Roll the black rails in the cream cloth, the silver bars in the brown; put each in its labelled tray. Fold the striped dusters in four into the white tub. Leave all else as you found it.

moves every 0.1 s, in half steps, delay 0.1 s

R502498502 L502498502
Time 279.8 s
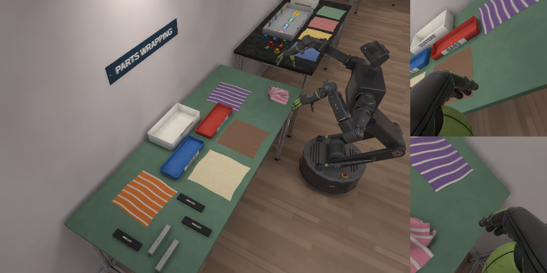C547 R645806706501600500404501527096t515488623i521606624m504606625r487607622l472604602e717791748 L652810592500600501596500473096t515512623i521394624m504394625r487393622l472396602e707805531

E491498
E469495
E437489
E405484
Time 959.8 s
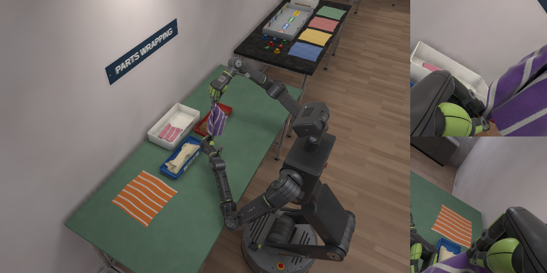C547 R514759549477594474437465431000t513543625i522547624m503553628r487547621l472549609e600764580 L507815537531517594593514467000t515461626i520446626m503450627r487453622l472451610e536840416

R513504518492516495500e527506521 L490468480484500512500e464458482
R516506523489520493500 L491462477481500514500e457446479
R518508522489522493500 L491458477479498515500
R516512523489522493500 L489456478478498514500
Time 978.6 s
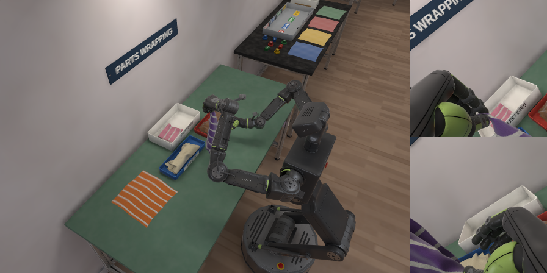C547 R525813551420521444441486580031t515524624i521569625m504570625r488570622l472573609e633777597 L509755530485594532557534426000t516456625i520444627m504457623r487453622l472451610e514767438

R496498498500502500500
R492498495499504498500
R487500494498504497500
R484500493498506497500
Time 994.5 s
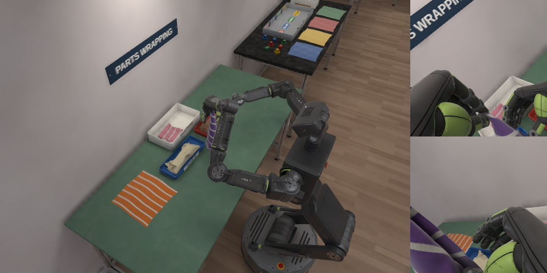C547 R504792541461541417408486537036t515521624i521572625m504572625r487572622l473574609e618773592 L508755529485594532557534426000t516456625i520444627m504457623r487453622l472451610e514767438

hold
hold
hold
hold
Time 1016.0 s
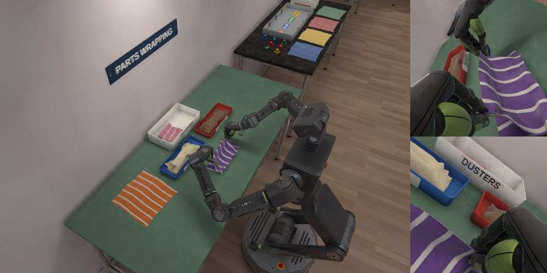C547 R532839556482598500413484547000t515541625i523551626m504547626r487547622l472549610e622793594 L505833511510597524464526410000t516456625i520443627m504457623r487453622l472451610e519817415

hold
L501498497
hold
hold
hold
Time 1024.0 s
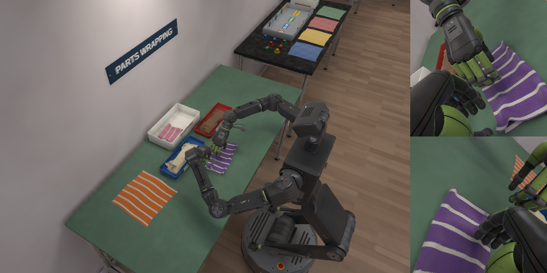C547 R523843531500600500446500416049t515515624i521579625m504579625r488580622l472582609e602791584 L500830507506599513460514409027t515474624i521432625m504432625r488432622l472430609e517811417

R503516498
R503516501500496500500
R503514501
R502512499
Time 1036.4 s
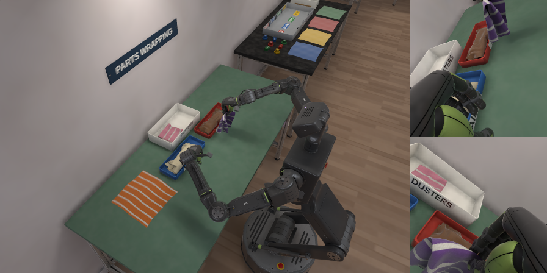C547 R529806577485598509417482552000t513535624i520549625m503550626r487548622l472549609e626768594 L492819499518598513497513401027t515474624i521432625m504432625r488432622l472430609e516806410

hold
hold
hold
hold
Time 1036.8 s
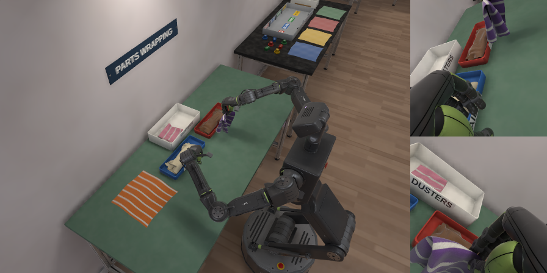C547 R529806577485598509417482552000t513535624i520549625m503550626r487548622l472549609e626768594 L492819499518598513497513401027t515474624i521432625m504432625r488432622l472430609e516806410

hold
hold
B502501500
B511504500
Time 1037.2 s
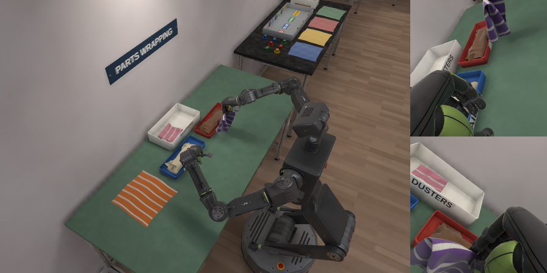C547 R529806577485598509417482552000t513535624i520549625m503550626r487548622l472549609e626768594 L492819499518598513497513401027t515474624i521432625m504432625r488432622l472430609e516806410

B523508500
B535512499
B543514499
B545515499
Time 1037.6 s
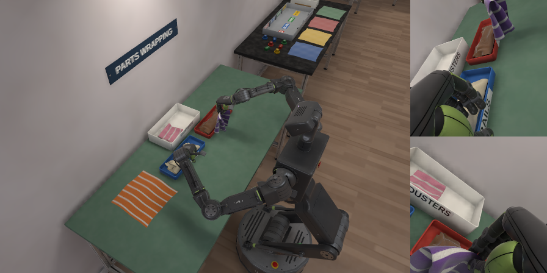C547 R518806579484598509417482552000t513535624i520549625m503550626r487548622l472549609e617768596 L481818502517598513497513401027t515474624i521432625m504432625r488432622l472430609e506806413

B541514499
B532511499
B520507500
hold
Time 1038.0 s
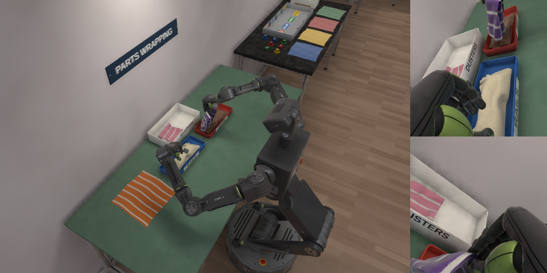C547 R499807584485599509417483552000t513535624i520549625m503550626r487548622l472549609e599768600 L462819506518597512496513401027t515474624i521432625m504432625r488432622l472430609e488806417

L511494498
hold
R499500503
hold
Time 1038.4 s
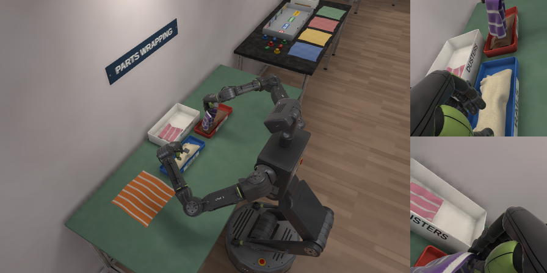C547 R501806583484598509417482552000t513535624i520549625m503550626r487548622l472549609e598768601 L464818505517598513496514401027t515474624i521432625m504432625r488432622l472430609e486806417

hold
hold
hold
hold
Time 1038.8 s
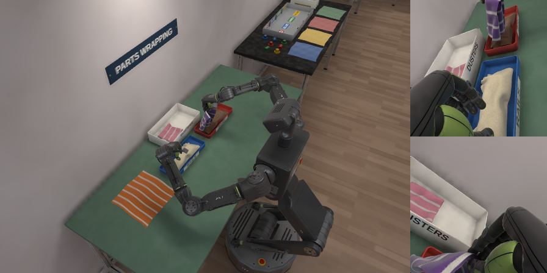C547 R500807584485598509417482552000t513535624i520549625m503550626r487548622l472549609e597768601 L462819506518598513496513401027t515474624i521432625m504432625r488432622l472430609e486806417

hold
hold
hold
hold
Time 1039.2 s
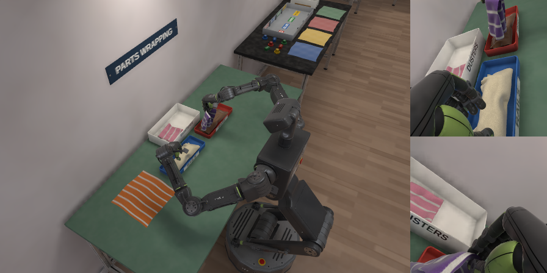C547 R500807584485598509417482552000t513535624i520549625m503550626r487548622l472549609e597768601 L463819506518598513496513401027t515474624i521432625m504432625r488432622l472430609e486806417

hold
hold
hold
hold
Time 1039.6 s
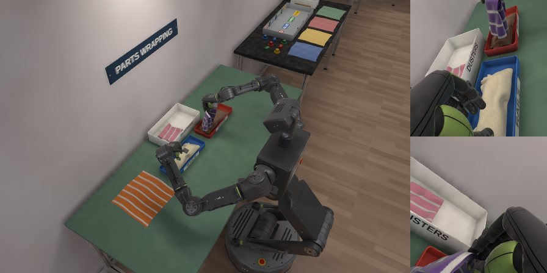C547 R500807584485598509417482552000t513535624i520549625m503550626r487548622l472549609e597768601 L463819506518598513496513401027t515474624i521432625m504432625r488432622l472430609e486806417

hold
hold
hold
hold
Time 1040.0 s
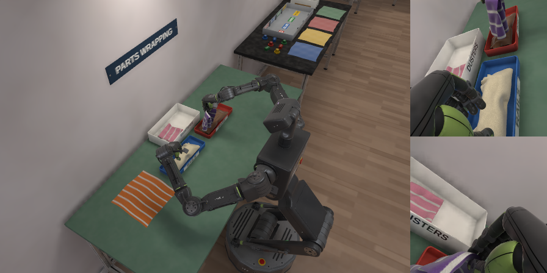C547 R500807584485598509417482552000t513535624i520549625m503550626r487548622l472549609e597768601 L463819506518598513496513401027t515474624i521432625m504432625r488432622l472430609e486806417

hold
hold
hold
hold
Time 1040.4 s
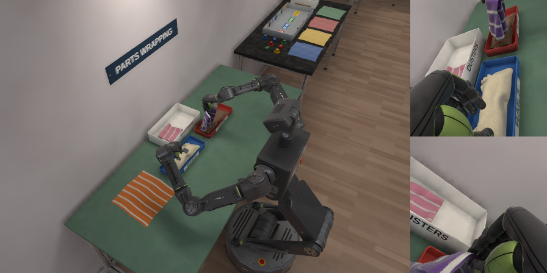C547 R500807584485598509417482552000t513535624i520549625m503550626r487548622l472549609e597768601 L463819506518598513496513401027t515474624i521432625m504432625r488432622l472430609e486806417

hold
hold
hold
hold
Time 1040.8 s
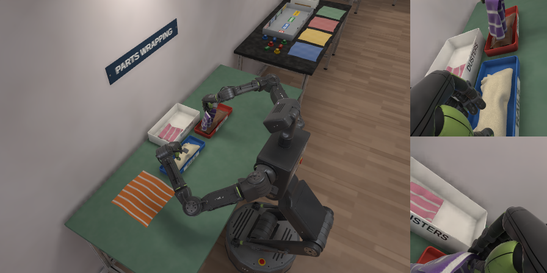C547 R500807584485598509417482552000t513535624i520549625m503550626r487548622l472549609e597768601 L463819506518598513496513401027t515474624i521432625m504432625r488432622l472430609e486806417

hold
hold
hold
hold
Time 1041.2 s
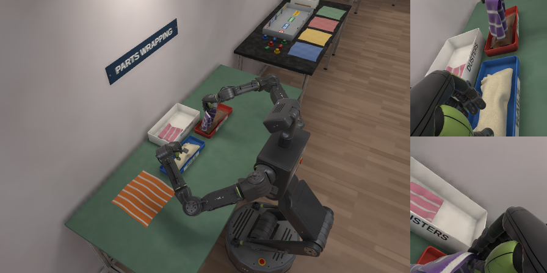C547 R500807584485598509417482552000t513535624i520549625m503550626r487548622l472549609e597768601 L463819506518598513496513401027t515474624i521432625m504432625r488432622l472430609e486806417

hold
hold
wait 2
R502498496497500499500 L505494504501496497500t500510500i500490500m500490500r500490500l500490500
R501498494 L508490509501492494500
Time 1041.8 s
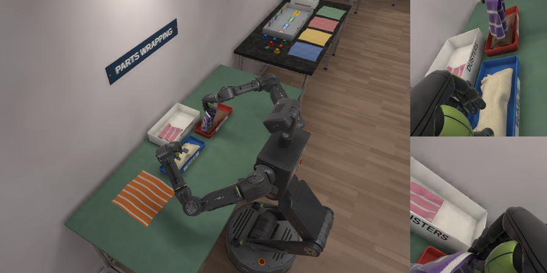C547 R500807584485598509417483552000t513535624i520549625m503550626r487548622l472549609e597768601 L463819506518598513497513401027t515475624i521432625m504432625r488432622l472430609e486806417

R502496492494502499500 L513486513505488492500
R503496489492502498500 L515484517506484491500t500503500
R503496489492500495500 L516486518505482490500
R503498489492500495500 L516486518504482491500
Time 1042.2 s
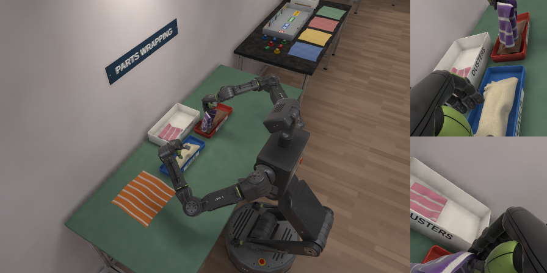C547 R500806582487599504417486554000t513535624i520549625m503550626r487548622l472549609e597768600 L465816509523596518508517402046t515484624i521423625m504423625r488422622l472420609e486807417

R501496490492502498500 L516484518504482491500
R502496492492502498500 L517484520505482490500
R504498491491502496500 L516484518505482490500
R503498489493502497500 L516484518505482490500
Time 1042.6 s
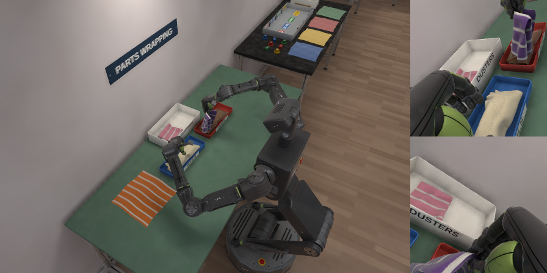C547 R500806579489599498417492555000t513535624i520549625m503550626r487548622l472549609e595767600 L469813514528593524523518404046t515484624i521422625m504422625r488422622l472420609e487807417

R503496489493502497500 L516484518505482490500
R501496490492502498500 L516484518505482490500
R501496490491502496500 L516484518505482490500
R503498489491500496500 L516486518504482488500
